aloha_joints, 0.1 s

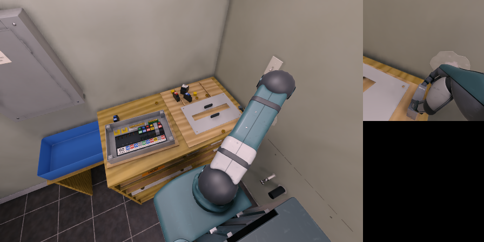R joints 61 56 106 -26 41, 380 -511 68, 46 -2 -89, -4 -100 0, 26, tips 15 18 124, 15 74 125, 6 44 69. Torso joints 748. Base. Head -24 54. Camera 7 142 870, 54 -24 -81, -41 -91 0
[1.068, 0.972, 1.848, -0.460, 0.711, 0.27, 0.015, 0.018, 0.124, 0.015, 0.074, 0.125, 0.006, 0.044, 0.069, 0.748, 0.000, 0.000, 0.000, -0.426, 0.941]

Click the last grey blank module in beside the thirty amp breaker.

[1.068, 0.979, 1.849, -0.475, 0.717, 0.11, 0.015, 0.029, 0.122, 0.016, 0.064, 0.123, 0.006, 0.044, 0.067, 0.748, 0.000, 0.000, 0.000, -0.425, 0.940]
